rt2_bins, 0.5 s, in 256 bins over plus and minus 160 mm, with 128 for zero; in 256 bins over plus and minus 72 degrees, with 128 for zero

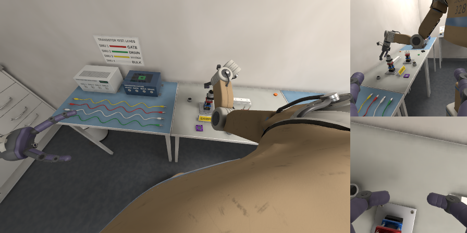R 483 -559 124, 44 -22 -87, -45 -90 0, 48, tips 0 -33 130, 0 32 131. L 376 159 332, -23 -97 -7, -96 23 -12, 126, tips 0 75 146, 0 -74 147. Base. Camera 80 -36 646, 50 -29 -81, -50 -87 0

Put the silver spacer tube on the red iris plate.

0 170 204 101 128 128 135 158 128 128 128 128 128 128 128 128 128 128 128 128 0 128 128 128 128 128 128 128 128 128
